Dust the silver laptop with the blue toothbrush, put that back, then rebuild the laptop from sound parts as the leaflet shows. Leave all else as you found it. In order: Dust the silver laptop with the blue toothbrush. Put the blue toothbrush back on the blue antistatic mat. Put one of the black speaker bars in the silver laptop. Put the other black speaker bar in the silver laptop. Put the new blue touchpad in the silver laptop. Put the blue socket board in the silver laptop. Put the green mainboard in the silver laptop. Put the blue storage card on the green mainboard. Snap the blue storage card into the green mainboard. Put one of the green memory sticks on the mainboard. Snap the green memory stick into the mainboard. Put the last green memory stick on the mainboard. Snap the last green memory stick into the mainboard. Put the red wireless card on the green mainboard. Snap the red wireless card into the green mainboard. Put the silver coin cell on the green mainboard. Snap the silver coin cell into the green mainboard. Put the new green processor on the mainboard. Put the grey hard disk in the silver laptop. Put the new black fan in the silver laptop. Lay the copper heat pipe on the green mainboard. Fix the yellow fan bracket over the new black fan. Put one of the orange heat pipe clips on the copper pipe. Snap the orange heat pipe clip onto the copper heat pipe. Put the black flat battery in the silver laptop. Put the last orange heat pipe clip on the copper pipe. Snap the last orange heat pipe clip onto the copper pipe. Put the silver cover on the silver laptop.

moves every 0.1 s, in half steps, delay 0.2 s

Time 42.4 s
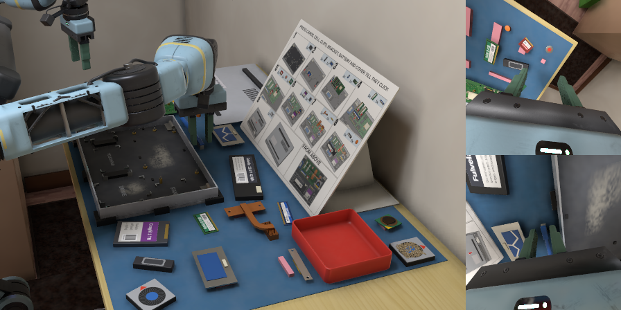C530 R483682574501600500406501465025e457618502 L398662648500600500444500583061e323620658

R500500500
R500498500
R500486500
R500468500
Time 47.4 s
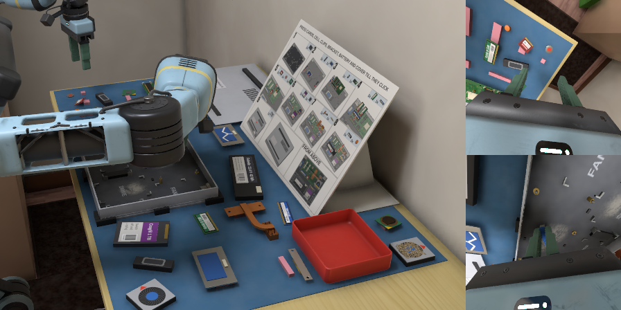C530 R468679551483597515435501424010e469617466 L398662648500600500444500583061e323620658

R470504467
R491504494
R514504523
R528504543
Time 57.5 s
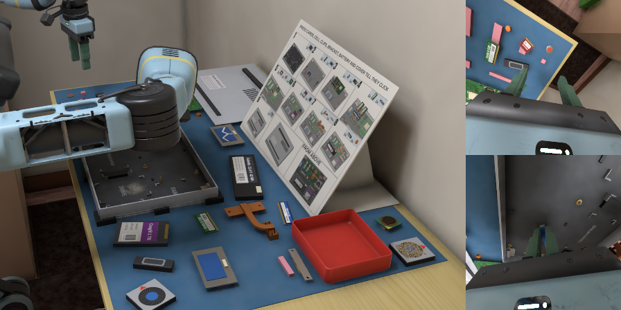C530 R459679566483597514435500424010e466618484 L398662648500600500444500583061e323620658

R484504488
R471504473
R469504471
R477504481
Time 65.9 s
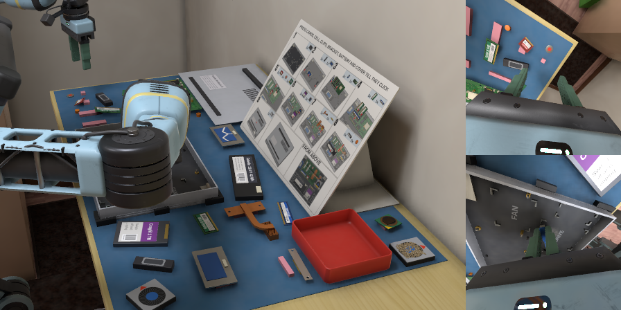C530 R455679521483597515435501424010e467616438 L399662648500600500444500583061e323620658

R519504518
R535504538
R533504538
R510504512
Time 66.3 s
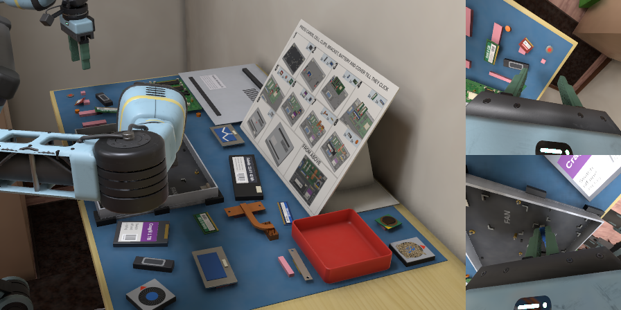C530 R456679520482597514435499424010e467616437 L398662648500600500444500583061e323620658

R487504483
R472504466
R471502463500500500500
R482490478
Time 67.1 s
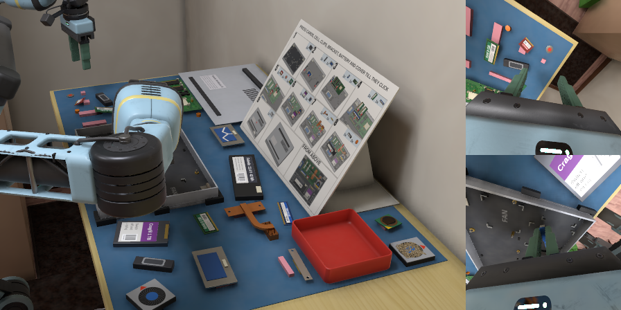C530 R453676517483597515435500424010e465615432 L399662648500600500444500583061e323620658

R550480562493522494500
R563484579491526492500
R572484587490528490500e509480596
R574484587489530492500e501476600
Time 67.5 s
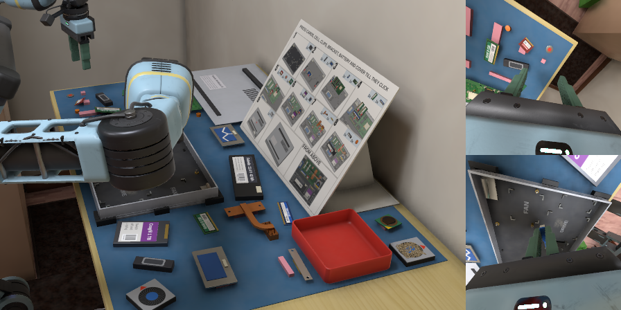C530 R462670527488599512426499432010e467610442 L399662648500600500444500583061e323620658

R574484587489532492500
R567484579492528490500
R555490567493524492500
R541492547495516493500
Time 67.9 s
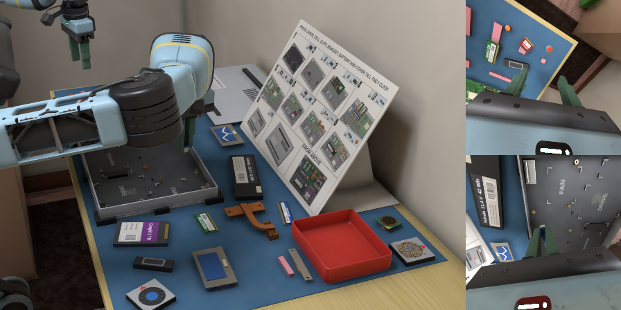C530 R479666547496600505412499452010e468606469 L399662648500600500444500583061e323620658

R525496528497510495500
R512498513
hold
hold
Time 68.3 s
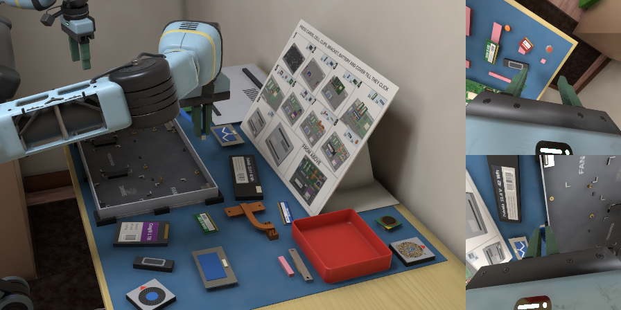C530 R485665554499600502408500460010e466606479 L399662648500600500444500583061e323620658

hold
R494502491502502500500
R482504478504502501500
R466506456505502503500
R452510437509502504500
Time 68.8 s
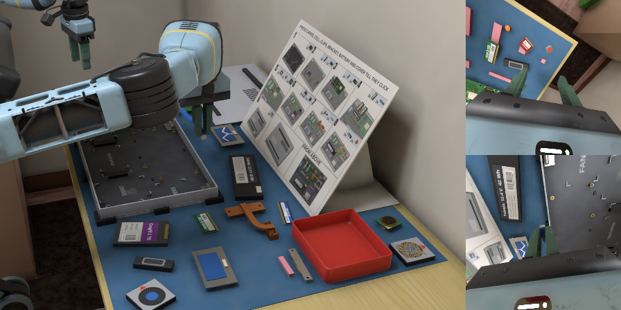C530 R484665552500600503408501461010e466606475 L399662648500600500444500583061e323620658

R437516419511504506500
R429518410513504507500e502502384
R424518404513504507500
R427516409513504507500
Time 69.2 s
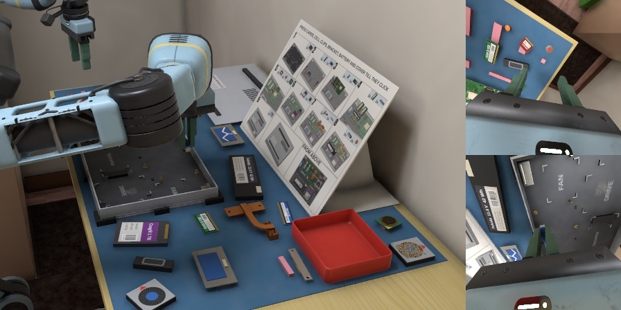C530 R473668538497599510407501463010e468606453 L399662648500600500444500583061e323620658

R438516424511504506500
R451518441509502506500
R471530463505502505500
R487542483
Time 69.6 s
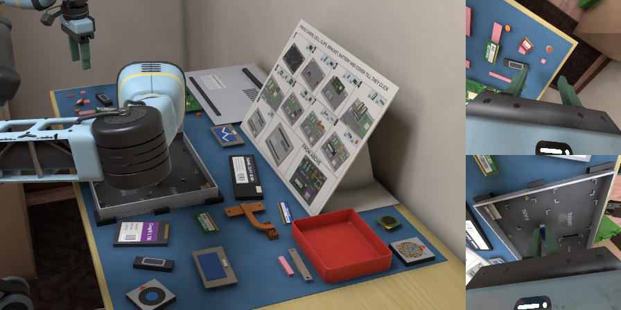C530 R460671523494598519406501465010e466608436 L399662648500600500444500583061e323620658

R495538495e502510498
R498526500e501508504
R500510500e501504504
hold
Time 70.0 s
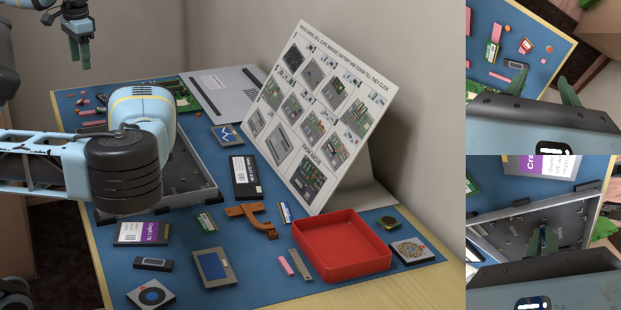C530 R455678518492597521406500466010e464612430 L399662648500600500444500583061e323620658

hold
hold
R485504495
R468504489
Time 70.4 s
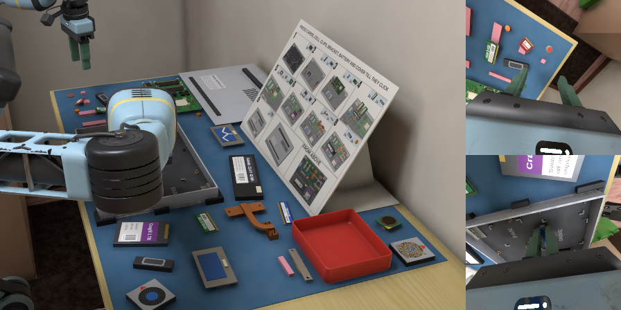C530 R455679518492597521406500466010e465613431 L399662648500600500444500583061e323621658

R456506485
R460506487
R488506499
R518506512
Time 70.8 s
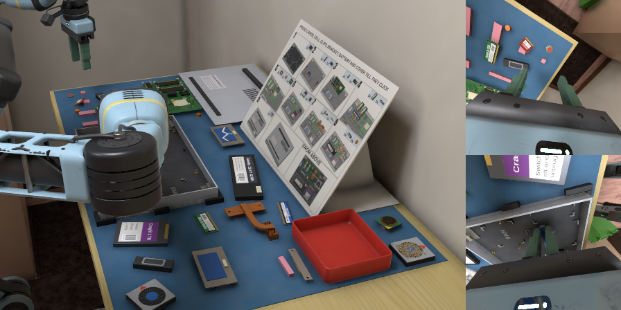C530 R449679516493597522406501466010e464613429 L399662648500600500444500583061e323621658

R538506522
R539506520e505498515
R511506508
R480506498
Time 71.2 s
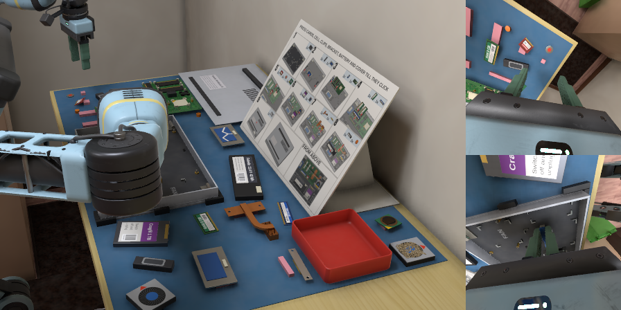C530 R452679518492597521406499466010e465613432 L398662648500600500444500583061e323620658

R459506491
R459506491
R486506499
R516506512
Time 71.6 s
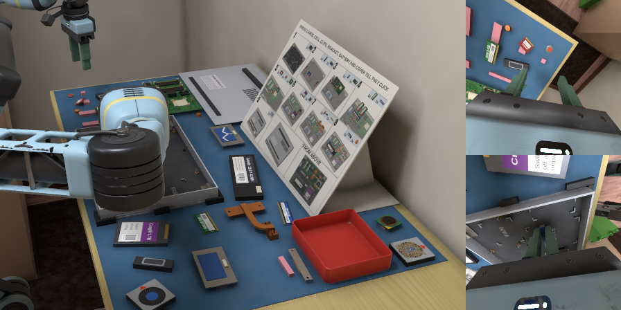C530 R450679518493597521406501466010e465612431 L399662648500600500444500583061e323620658

R537504520
R537506520
R510506510
R480506498e500492500
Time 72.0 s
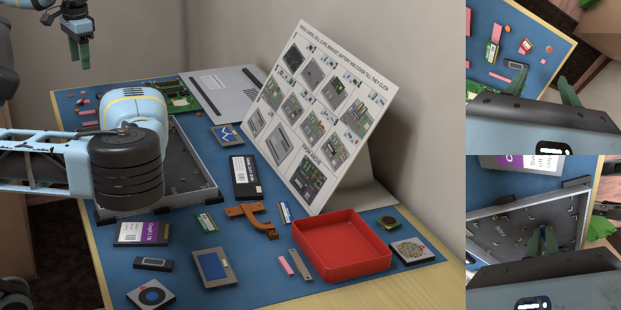C530 R452679520492597521406499466010e466613434 L398662648500600500444500583061e323620658

R459506491e499492496
R457506491
R485506501
R516506512
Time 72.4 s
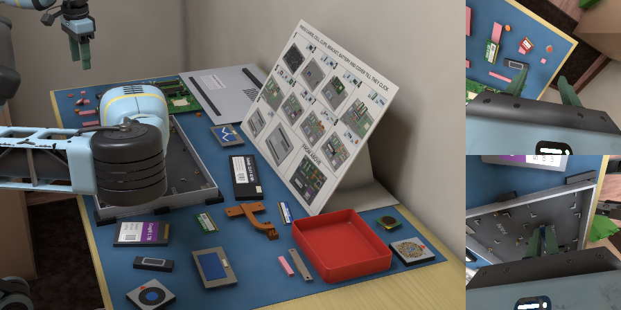C530 R448679519493597522406501466010e465612434 L399662648500600500444500583061e323619658

R537504520
R537506520
R508506510
R480506498
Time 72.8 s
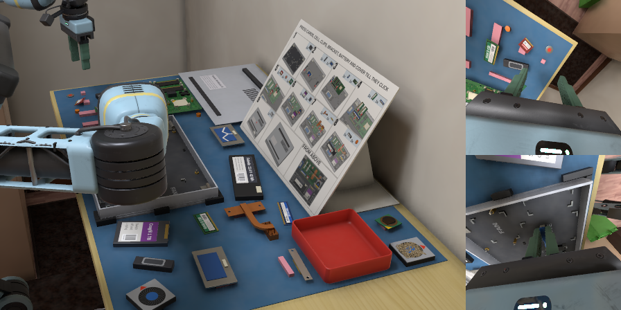C530 R450679521492597521406499466010e466612435 L398662648500600500444500583061e323619658

R459506491
R457506489
R486506499
R516506512e503498513
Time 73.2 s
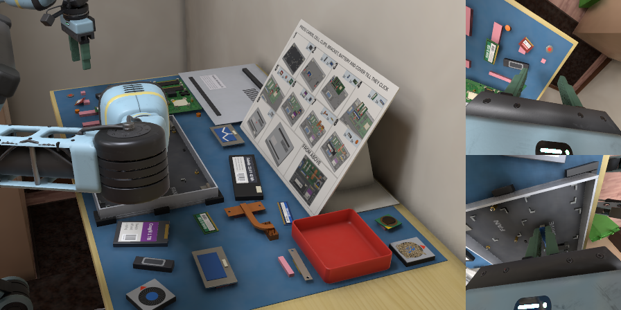C530 R447679521493597521406501466010e466612436 L399662648500600500444500583061e323619658

R537504520
R537506520
R512506511
R480506498
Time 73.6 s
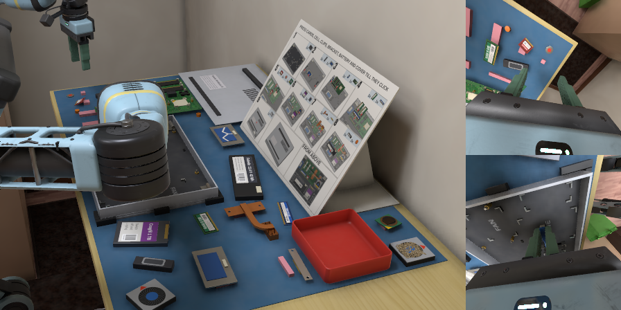C530 R450679523492597521406500466010e467612438 L398662648500600500444500583061e323621658

R459504491
R457506489
R486506499
R518506512
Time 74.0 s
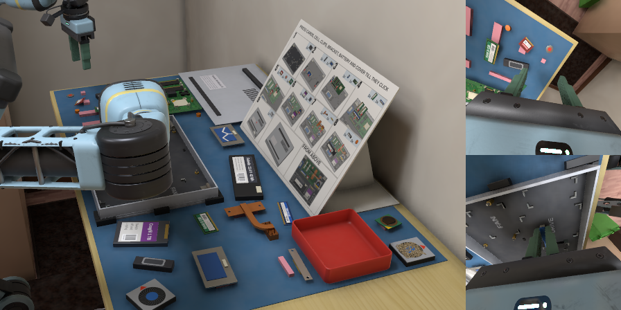C530 R447679523493597521406501466010e467612438 L399662648500600500444500583061e323621658

R537504520e503498515
R537504520 Le498492500
R511506508
R478506495
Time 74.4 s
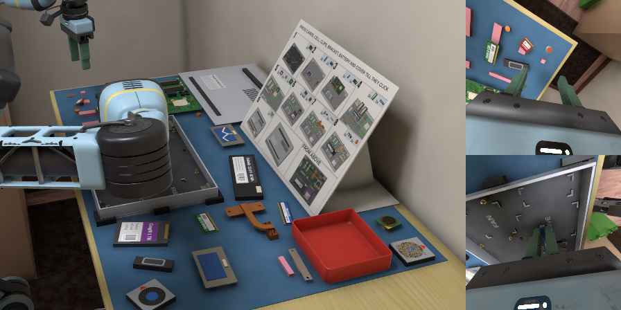C530 R449679525492597521406499466010e467611440 L398662648500600500444500583061e323621658

R458506487
R456504487
R470492490
R489476496
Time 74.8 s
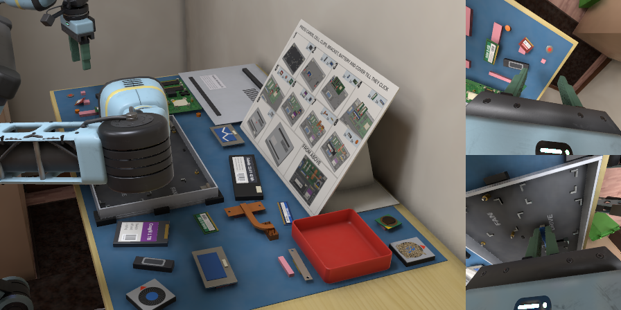C530 R446679525493597522406501466010e467611440 L399662648500600500444500583061e323620658

R509458508500500500500
R520452521496500499500
R542456542495500497500
R565466561491498496500
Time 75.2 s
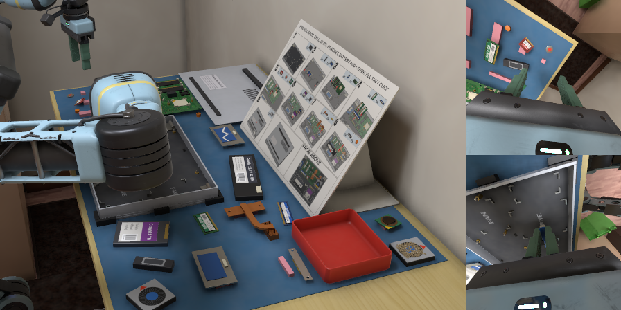C530 R445673525492597521406500466010e467607441 L399662648500600500444500583061e323620658

R580468576489498496500
R587466582489500494500
R582466576489500494500e495482591
R570470566491500494500e491482584
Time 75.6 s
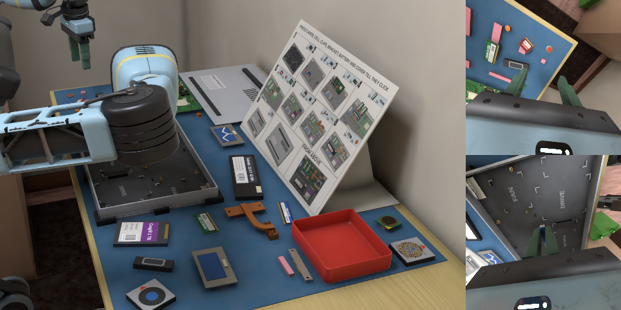C530 R459666538495599513406500465010e468604458 L399662648500600500444500583061e323620658

R549480547493500494500e491490563
R533488529e494496540
R516494513e497496516
R505498503500500500500
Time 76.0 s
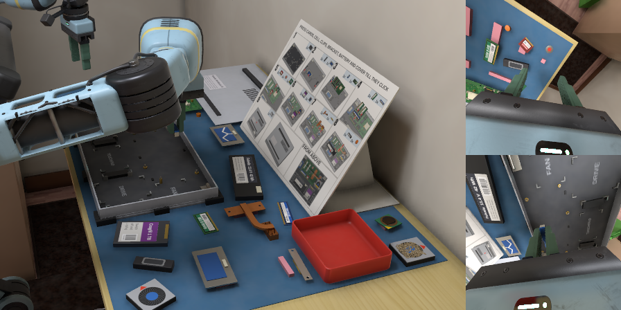C530 R472660551498600507406500465010e466602471 L399662648500600500444500583061e323620658

hold
hold
R504504509
R510508520498500498500
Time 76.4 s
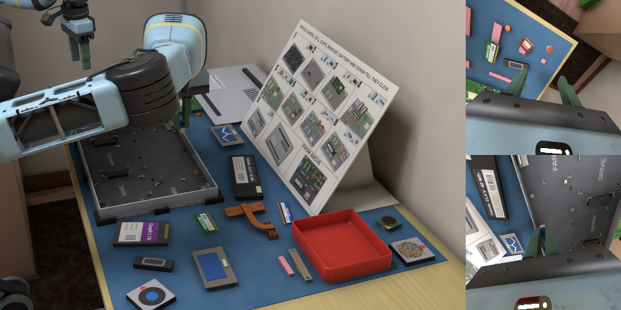C530 R474660552498600507406501465010e466602472 L399662648500600500444500583061e323620658

R518514543496500497500
R524520560495500497500
R529526576494500499500
R531530578495500497500
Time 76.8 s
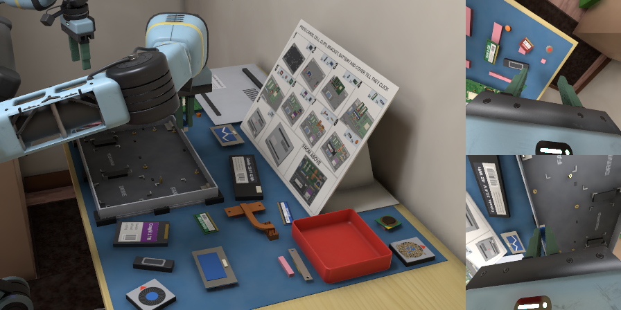C530 R476661556499600505406501465010e465603478 L399662648500600500444500583061e323620658

R526540563495500497500
R516548540
R508556518
R505560505
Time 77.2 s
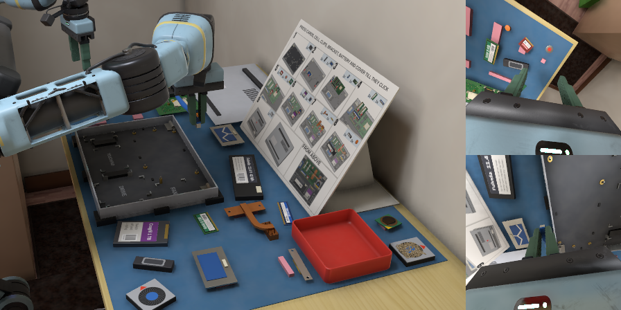C530 R482668571500600500406500465010e459609498 L399662648500600500444500583061e323620658

R502548500
R500532500
R500518500
R500514500
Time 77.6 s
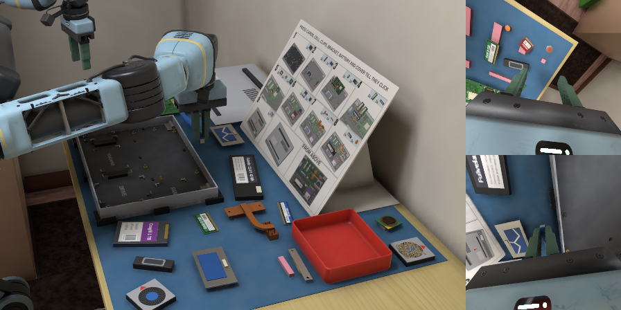C530 R484680573501600500406501465010e457617501 L399662648500600500444500583061e323620658

hold
R500504500
hold
hold
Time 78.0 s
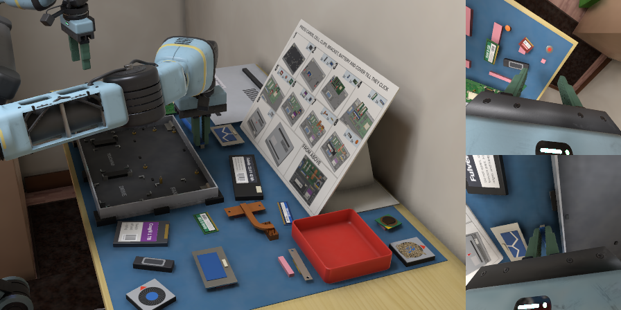C530 R484682574501600501406501465010e458618501 L399662648500600500444500583061e323620658

R500502500498500500512
hold
hold
hold
R500492500 L500500500500496500500
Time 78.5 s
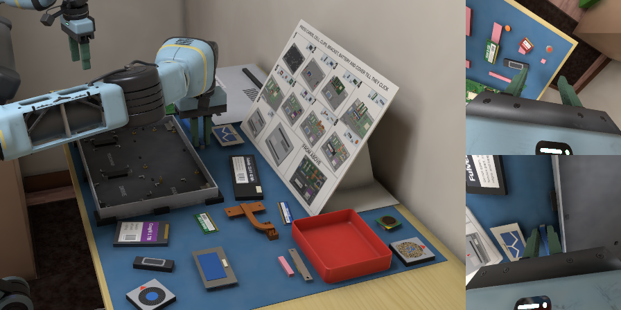C530 R483682574500600501406501465022e458618501 L399662648500600500444500583061e323620658

R500478500 L502502498500488500500
R498460498 L505504497500476500500
R499442494 L507504495500462500500
R498444479500502500504 L509506494500446500503
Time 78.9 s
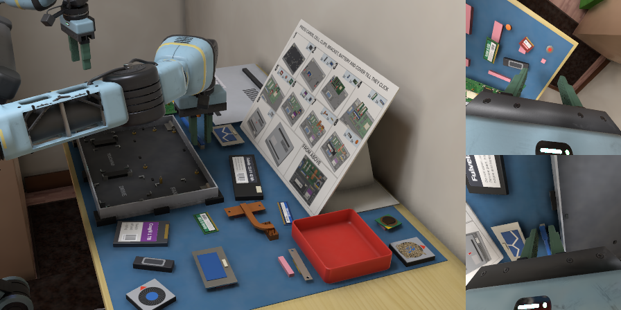C530 R483679574501600501406501465022e458615501 L399663648500600500438500579061e323620658

R495462456500506500500 L512510492500432500500
R491482427500510500508 L512510490500426500500
R488494399500514500500e539472392 L513510488500424500500
R485498376500518500508e535470372 L513510488500422498503
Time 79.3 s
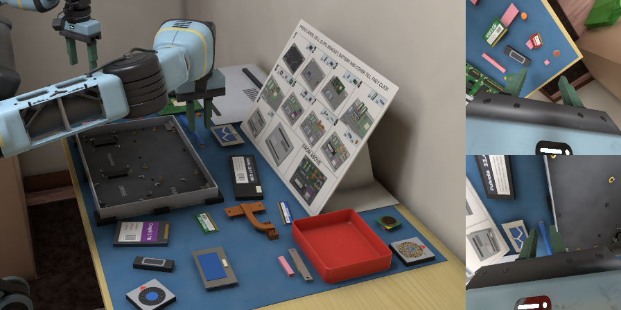C530 R482670567501600501405501468032e462609490 L401664646500600500411500546064e326620658

R483500368500518502500 L514510491500422498500
R482502363498518502508 L512510490500422500500
R484500364498518502500 L514508491500424500500
R482502361498520502508 L514510491500422500505
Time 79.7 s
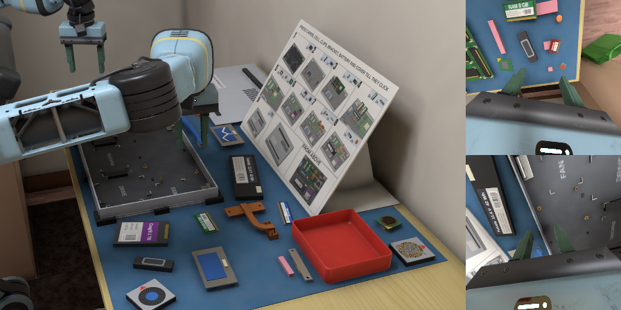C530 R479669541501600501402501480048e468604462 L404666644500600500400500490067e329620659

R482500361500520502500e479492365 L512510490500422500500
R482500363500518502508 L512510490500422500500e514494503
R482502363498518502500 L512510490500422500500e514494503
R484502364498518502508 L514510491500424498504e516498503
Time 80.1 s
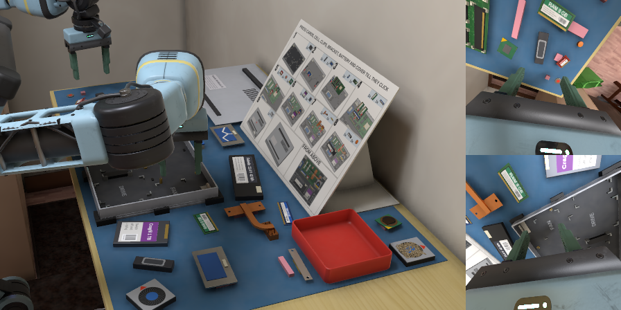C530 R474669512501600501400501494064e463602433 L407669642500600500422500438072e332620659

R484502362498520502500 L512512490500424500500e514502503
R484500370498518500506 L512508490500422500500e516500503
R485500385498516500500 L512508490500422500500e516500501
R489506408500512502500 L514510491500422500504e518500502
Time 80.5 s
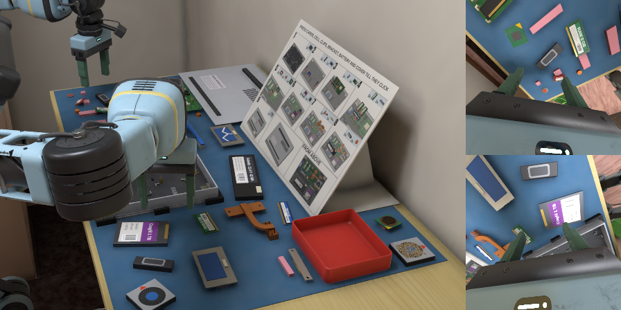C530 R470669483500600501400500507079e450607406 L409671640500600500468500405076e335620660

R491516437500508502500 L514512491500422500500e516500501
R497524465498504500500 L512510492502430500500e516500501
R499530485498502500500 L509508494502440500500e514500501
R501524496498502500503 L507506495500454498500
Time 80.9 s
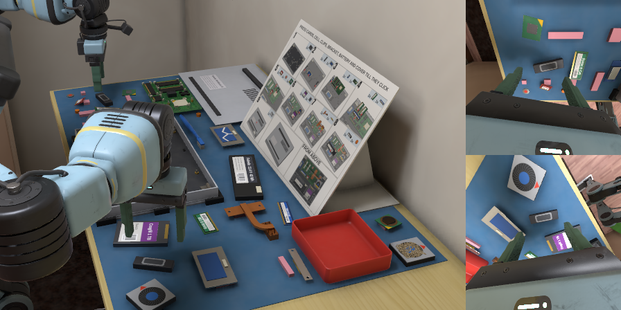C530 R467671467500600501401500515080e440612395 L412673638500600500518500402080e338620660

R500512500 L505504497500468498500
R500502502500500500500 L503502496500482500500
hold
R502500500
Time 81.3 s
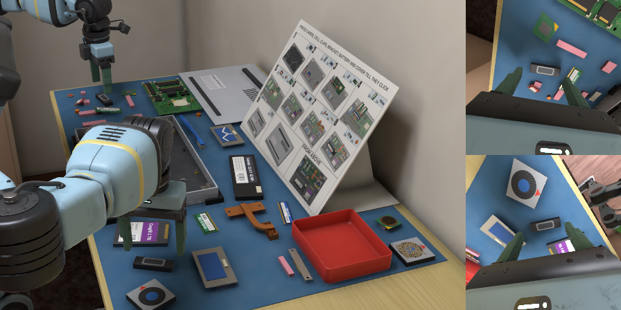C530 R467675465500600500401500516083e439613394 L413674637500600500553500415080e340620660

hold
hold
hold
hold
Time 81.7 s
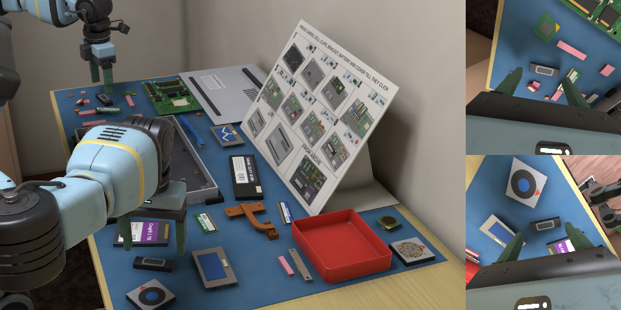C530 R467675465500600500401500516083e439613394 L414674636500600500554500416080e340620660

R498508500
R496518501
R494530501
R496536501
R498530500
R500518500500498500460
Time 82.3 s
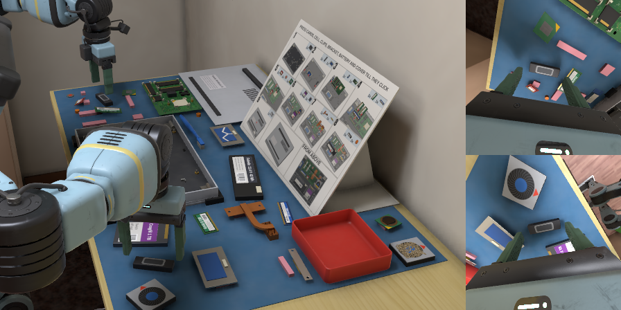C530 R466680466500600500401500516083e440615394 L414674636500600500554500416080e340620660

R500508500502498500460
R500502500500500500460
R500502500500502500490
R500498500500500500490
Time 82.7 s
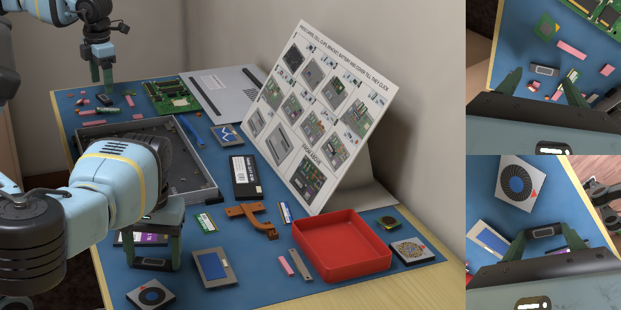C530 R466683466500600501401500515069e440616394 L414674636500600500554500416080e340620660

R500486500500500500490
R500470500
R498446502
R497430504500498500500
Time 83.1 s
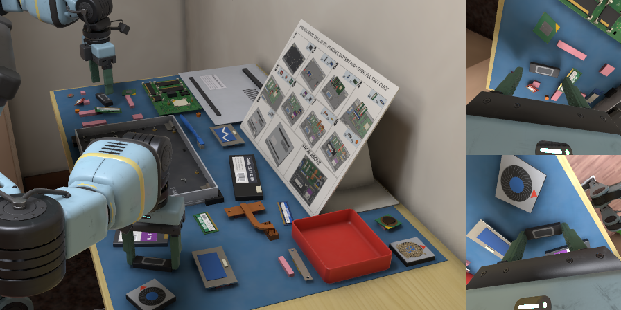C530 R466681466500600500401500515069e440615394 L414674636500600500554500416080e340620660

R492440519500492500500
R484464539500486502500e525472526
R472484568500478502500e546466553
R460496592500470500500e561466572
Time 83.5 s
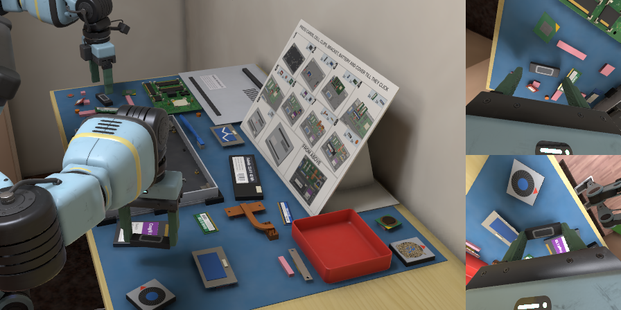C530 R465669468500600501401500512069e442611397 L414674636500600500554500416080e340620660

R453500607500462500500e569466592
R450500610500460500500e567466602
R454502605502464500500e557476608
R460502592502468500500e543480597
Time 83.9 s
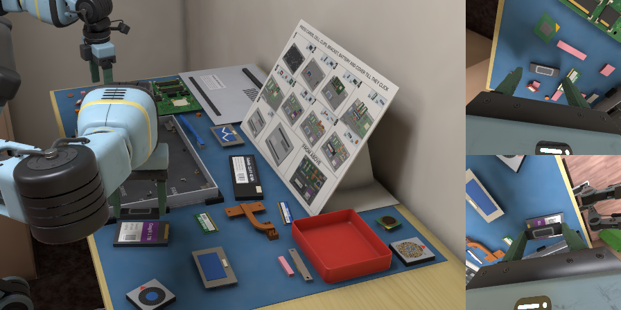C530 R457668488500600500401500488069e456603415 L414674636500600500554500416080e340620660

R470510565502478500500
R481518543502486500500
R492526521
R499528506500498500500
